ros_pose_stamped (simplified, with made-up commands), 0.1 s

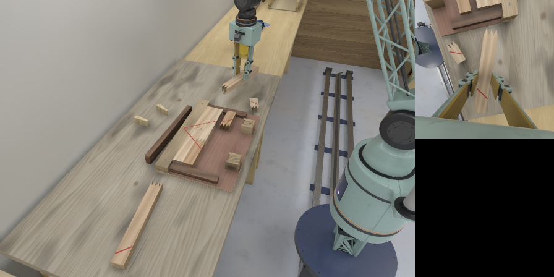R 676 -275 117, 0 -2 -100, 94 -35 1, 38. Base. Camera 412 946 786, 25 -71 -66, -94 -34 0
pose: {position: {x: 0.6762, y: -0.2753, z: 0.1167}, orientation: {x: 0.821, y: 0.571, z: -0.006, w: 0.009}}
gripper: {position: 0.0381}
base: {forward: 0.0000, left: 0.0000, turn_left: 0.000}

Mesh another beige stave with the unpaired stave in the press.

pose: {position: {x: 0.6744, y: -0.2260, z: 0.1176}, orientation: {x: 0.896, y: 0.443, z: -0.001, w: 0.000}}
gripper: {position: 0.0000}
base: {forward: 0.0001, left: -0.0002, turn_left: 0.000}
